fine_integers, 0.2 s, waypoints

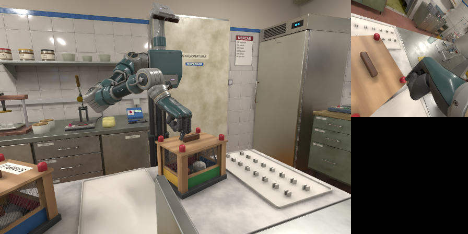R 607 -82 219, -1 0 -100, 70 71 -1, 0, tips 21 44 80, 17 47 124, 6 43 74, -10 40 66, -22 39 60. Base. Camera 1166 -285 406, -93 31 -19, 32 95 -2
60660,-8221,21939,-11938,-28956,96,0,2118,4420,8015,1724,4749,12443,609,4345,7402,-1020,3988,6590,-2210,3860,5979,0,0,0

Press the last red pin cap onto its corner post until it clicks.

61172,-8147,20873,-11994,-28998,27,0,2129,4511,7989,1703,4683,12466,607,4345,7393,-1025,3974,6670,-2177,3864,5978,-6,-11,-1
